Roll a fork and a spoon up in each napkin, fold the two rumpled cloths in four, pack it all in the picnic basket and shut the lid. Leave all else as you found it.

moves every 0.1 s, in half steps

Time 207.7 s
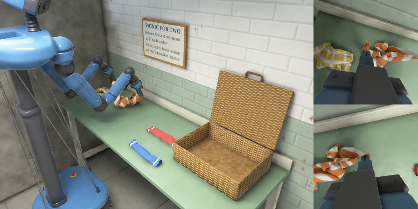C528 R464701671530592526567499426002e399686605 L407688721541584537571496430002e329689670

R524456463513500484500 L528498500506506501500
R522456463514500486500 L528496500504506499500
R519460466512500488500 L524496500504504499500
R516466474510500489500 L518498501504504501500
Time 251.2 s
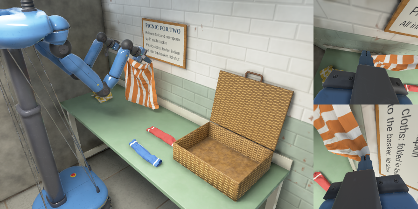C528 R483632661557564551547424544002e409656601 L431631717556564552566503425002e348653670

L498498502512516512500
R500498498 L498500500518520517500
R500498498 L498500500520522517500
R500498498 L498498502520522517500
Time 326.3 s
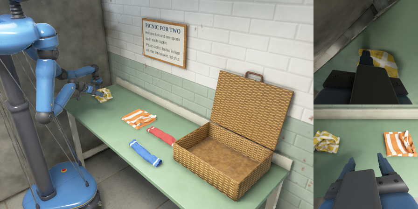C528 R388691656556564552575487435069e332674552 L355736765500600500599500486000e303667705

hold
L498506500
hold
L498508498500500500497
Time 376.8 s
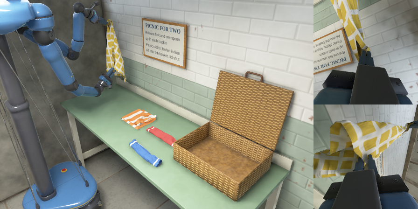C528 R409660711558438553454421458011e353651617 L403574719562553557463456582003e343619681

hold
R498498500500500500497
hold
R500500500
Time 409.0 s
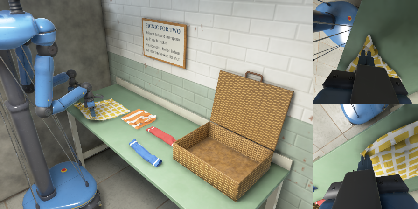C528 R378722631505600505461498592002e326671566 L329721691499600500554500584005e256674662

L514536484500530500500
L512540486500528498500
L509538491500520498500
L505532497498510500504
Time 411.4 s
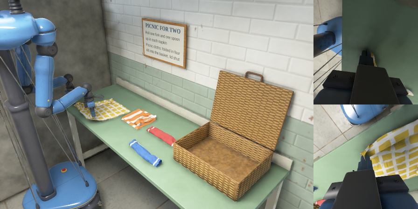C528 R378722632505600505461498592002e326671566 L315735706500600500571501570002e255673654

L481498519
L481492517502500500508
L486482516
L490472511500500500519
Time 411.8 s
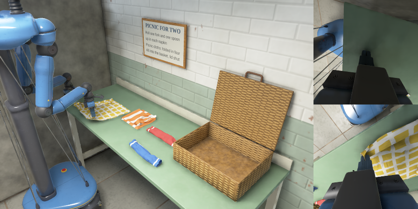C528 R378722632505600505461498592002e326671566 L311734709500600500571500570002e256673652

L493460505
L498450502500500500530
L500444498
L501446496500500500507
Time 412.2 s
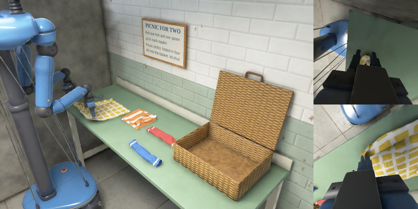C528 R378722632505600505461498592002e326671566 L310722710500600500571500570032e256673652

L501458496
L503474496
L502488498
hold
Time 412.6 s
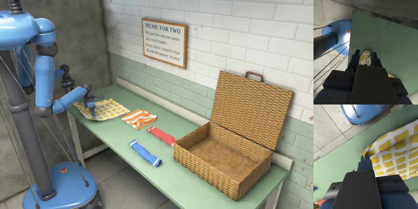C528 R378722631505600505461498592002e326671566 L311716710500600500571500570036e257673653

hold
hold
L504508499
L513518496
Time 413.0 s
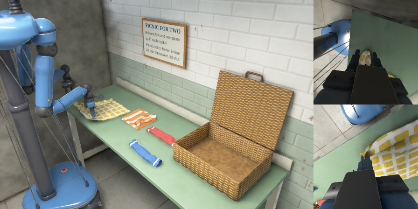C528 R378722631505600505461498592002e326671566 L311717710500600500571500570036e257673653

L523532493
L531544492
L531548492
L527546492
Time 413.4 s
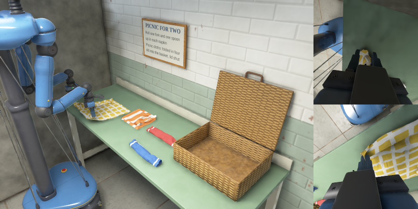C528 R378722632505600505461498592002e326671566 L317726708500600500571500570036e257674656

L519536495500498500500
L510528497
L504522499
L502518498
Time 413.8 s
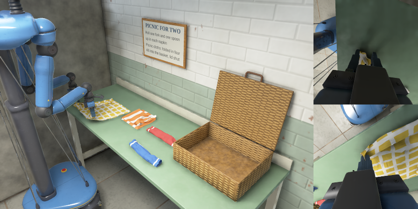C528 R378722632505600505461498592002e326671566 L320733707499600500571500571036e258674658

L502514498
L500508500
hold
hold
L500500500
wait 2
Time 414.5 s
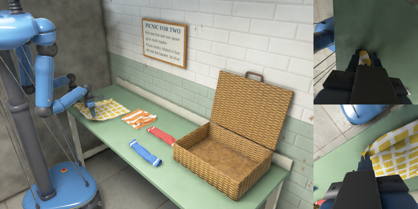C528 R378722632505600505461498592002e326671566 L320735707500600500571500571036e258674658

L500502500
L500504500
L500504500
L500504500
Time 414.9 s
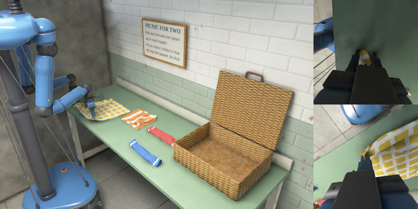C528 R378722632505600505461498592002e326671566 L320736707500600500571500571036e258674658

L500504500
L500504500500500500497
R500500500 L500504500500500500497
hold
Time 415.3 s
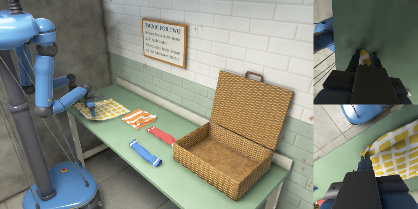C528 R378722631505600505461498592002e326671566 L320736707500600500571500571036e258674658

R500500500
L500504500500500500495
hold
L500504500500500500495
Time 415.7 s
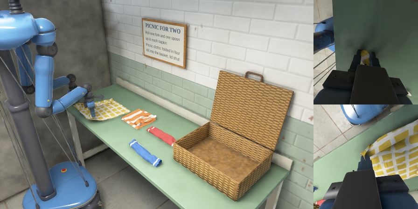C528 R377722631505600505461498592002e326671566 L320736707499600500571501571028e258674658

hold
L500504500500500498495
hold
L502504502502500500495
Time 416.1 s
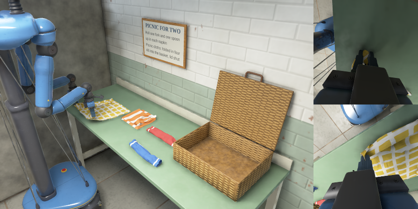C528 R378722631505600505461498592002e326671566 L320736707500600499571500571019e258674658

hold
L500504500500500500496
hold
L500504500500500500497
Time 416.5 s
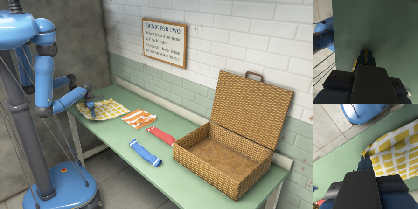C528 R378722631505600505461498592002e326671566 L320736707500600500571500571010e258674658

hold
L500504500500500500505
hold
hold
hold
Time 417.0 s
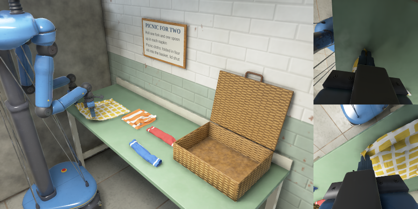C528 R378722631505600505461498592002e326671566 L320736707500600500571500571010e258674658

L498506500
L498506500500500500497
L498504500
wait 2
L498506500500500500509
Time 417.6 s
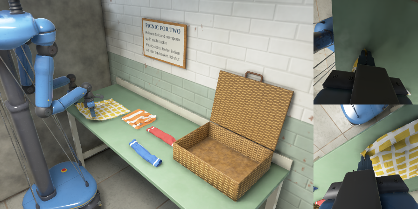C528 R378722631505600505461498592002e326671566 L320736707500600500571500571005e258674658

hold
L498504500
L498504498500500502497
hold
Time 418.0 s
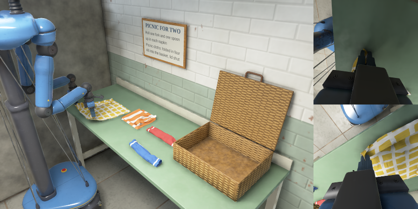C528 R378722631505600505461498592002e326671566 L320736707500600500571500571009e258674658

L498506500
L498506500500500500505
hold
hold
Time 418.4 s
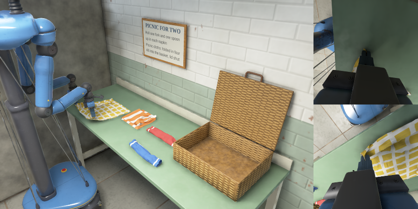C528 R378722631505600505461498592002e326671566 L320736707500600500571500571002e258674658

L498504500500502500497
hold
L498506498
hold
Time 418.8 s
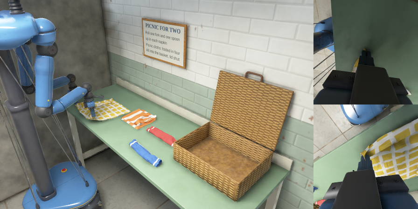C528 R378722631505600505461498592002e326671566 L320736707500600500571500570000e258674657

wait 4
L498504500
hold
hold
L498504498
L495506495
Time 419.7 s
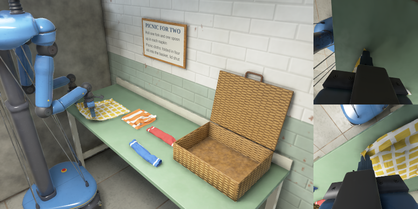C528 R378722631505600505461498592002e326671566 L320736707500600500571500570000e258674657

L491504493
L488504488
L486506488
L484504487
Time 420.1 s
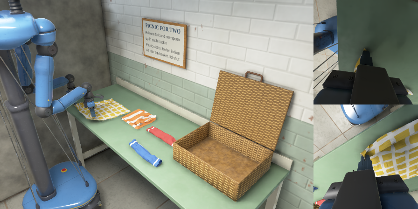C528 R378722631505600505461498592002e326671566 L319736706500600500571499570000e256674656

L484504487
L486506488
L486506488
L484504487
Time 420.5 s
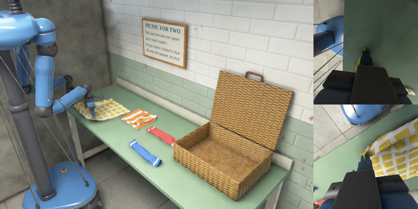C528 R378722631505600505461498592002e326671566 L315736703500600500571499570000e253673654

L484504486
L484504487
L484504487
L484504487
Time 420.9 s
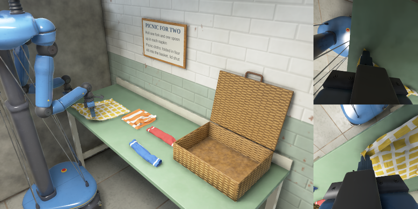C528 R378722631505600505461498592002e326671566 L312736700500600500571499570000e250672651

L486504488
L486504488
L486504488
L489506490
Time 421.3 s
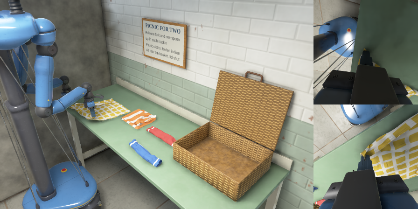C528 R378722631505600505461498592002e326671566 L310736698500600500571500570000e247671649

L493506493
hold
hold
hold
L498498500
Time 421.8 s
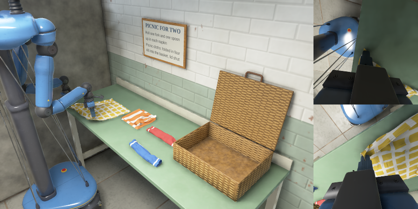C528 R378722631505600505461498592002e326671566 L309736698500600500571500570000e246670649

L498496498498500502510
L500488498500498502507
L500480498500498502512
L502476498
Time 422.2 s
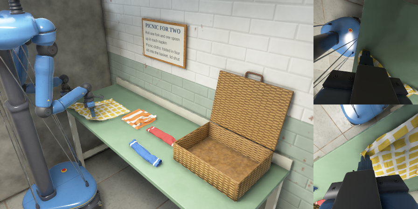C528 R378722631505600505461498592002e326671566 L309732697499600500571501571004e246670649

L506474499500500500526
L510474497
L514472498500500500523
L516474498
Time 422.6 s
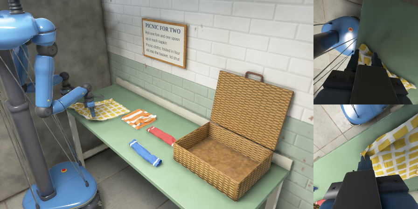C528 R378722631505600505461498592002e326671566 L312726697499600500571501571040e247671651

L514476498498500500505
L510482497
L508488497500500500500
hold
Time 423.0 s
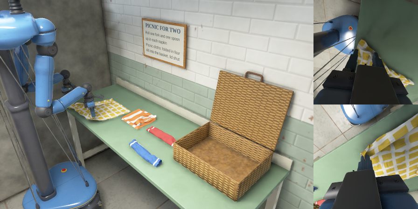C528 R378722631505600505461498592002e326671566 L314723696499600499571501571045e248672653

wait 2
L500500502
R504500503 L503500505 B498500500
R507500505 L507500505 B496500500
R509500507 L509500507 B494500500
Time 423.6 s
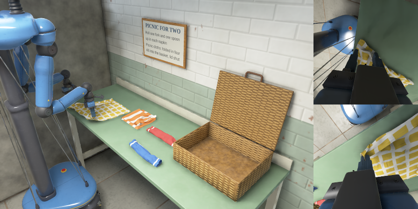C528 R378722632505600505461498592002e326672566 L314723697499600499571501571045e249672653

R509498509 L511498510 B492500500
R512498512 L512498512 B490500500
R516500513 L514500512 B489500501
R518500515 L518500515 B488500501
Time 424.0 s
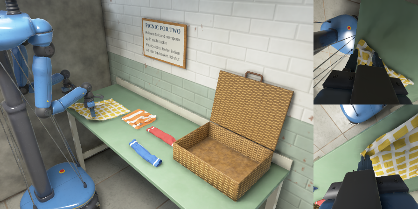C528 R378722631505600505461498592002e325673567 L314723696499600499571501571045e249673652

R519500519 L520500517 B487500500
R521500519 L521500519 B486500500
R523498520 L523498520 B485500501
R523498520 L523498520500502500500 B485500501
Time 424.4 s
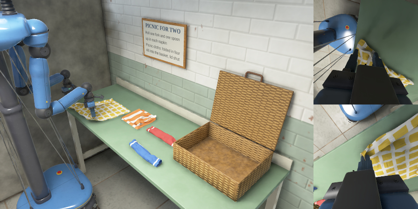C528 R378722632505600505461498592002e324674568 L314723697499600499570501571045e250674651

R521500519 L523500522 B484500500
R521500519 L523500522 B484500500
R524500518500502498500 L523498520 B485500500
R522498517 L522500517 B486500501
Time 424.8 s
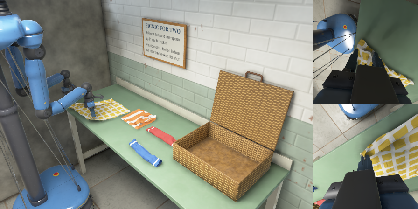C528 R378722631506600505461498592002e323675568 L314723696499600499571501570045e251675651

R521498519500500500500 L522500517 B486500501
R520500517 L520500517 B487500500
R516500514 L516500514 B489500500
R514500512 L514500512 B491500500
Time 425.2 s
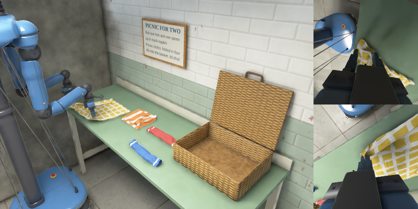C528 R377722631505600505461498592002e323676569 L314723696499600499571501570045e251676650

R513500510 L512498512 B492500500
R509500509 L511500510 B493500500
R505500507 L507500505 B495500501
R504500503 L504500503
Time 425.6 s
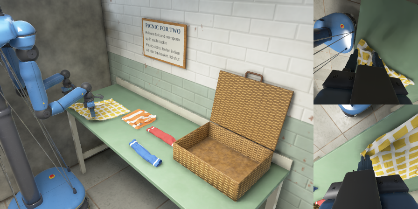C528 R377722631505600505461498592002e322676569 L314723696499600499571501571045e251676650

hold
hold
hold
hold
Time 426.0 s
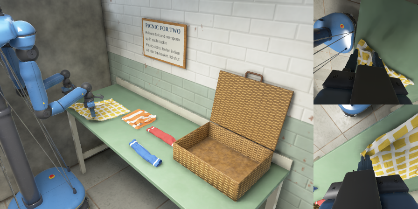C528 R378722632505600505461498592002e322676569 L314723697499600499571501571045e251676650

hold
L498500500503500496500
L496502499507502493504
L492506499512502486500
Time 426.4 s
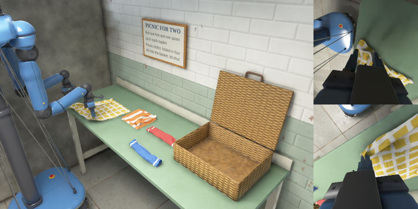C528 R378722631505600505461498592002e322676569 L314723696501600501571499570045e249676649

L490510497517504480508
L488510496520504477500
L486508496522504477508
L486506498522504477500
